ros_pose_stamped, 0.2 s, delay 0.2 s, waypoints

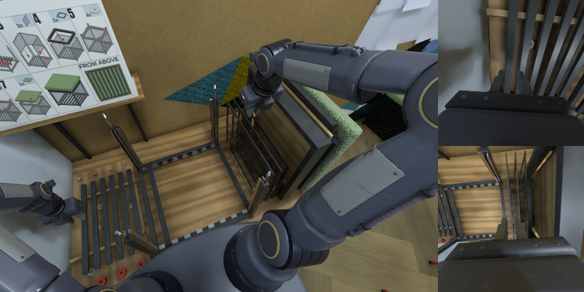R 427 -304 416, 26 -2 -97, 0 -100 2, 16. L 444 391 97, 0 -1 -100, 0 -100 1, 30. Base. Camera 40 -27 881, 53 -22 -82, -38 -92 0
right_pose: {position: {x: 0.4267, y: -0.3045, z: 0.4164}, orientation: {x: 0.992, y: 0.000, z: 0.129, w: 0.009}}
right_gripper: {position: 0.0157}
left_pose: {position: {x: 0.4439, y: 0.3912, z: 0.0969}, orientation: {x: 1.000, y: 0.000, z: -0.002, w: 0.003}}
left_gripper: {position: 0.0304}
base: {forward: 0.0000, left: 0.0000, turn_left: 0.000}

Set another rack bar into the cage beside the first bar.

right_pose: {position: {x: 0.4268, y: -0.3049, z: 0.4162}, orientation: {x: 0.992, y: 0.000, z: 0.125, w: 0.007}}
left_pose: {position: {x: 0.4443, y: 0.3980, z: 0.0805}, orientation: {x: 1.000, y: -0.001, z: -0.005, w: 0.001}}
base: {forward: -0.0002, left: 0.0000, turn_left: 0.000}
